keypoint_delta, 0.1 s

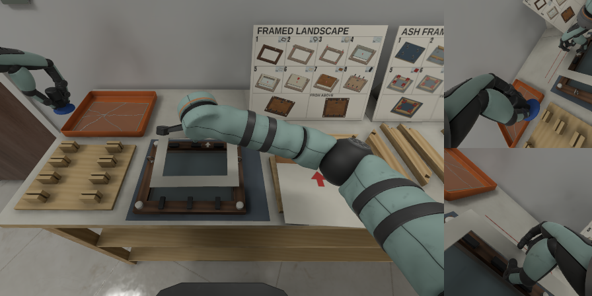R -76 402 379, -14 99 8, 0 -8 100, 13, tips 14 21 91, 14 56 92, 6 38 54. L -319 227 303, 0 100 0, -30 0 -95, 5, tips 13 -30 104, 18 -49 106, 3 -46 104. Base. Head 0 41. Camera 1330, 0 77 63, 100 0 0

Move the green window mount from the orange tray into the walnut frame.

R489509499498499516498500489t500502498i500496499m500500500 L500500500503499505499499495t503488496i499511495m500501499 B500500500
